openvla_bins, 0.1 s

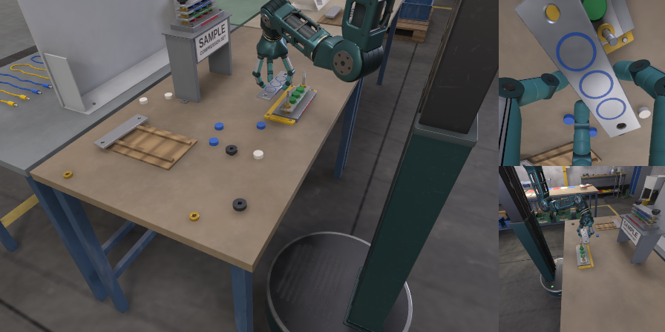R 69 -265 1106, 1 77 64, 5 64 -77, 46, tips 0 -24 151, 39 23 153, -21 12 151. Base. Camera 1442, -2 -76 -65

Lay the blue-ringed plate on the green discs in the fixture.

141 120 136 128 127 128 55 128 128 128 128 128 128 128 128 128 128 128 128
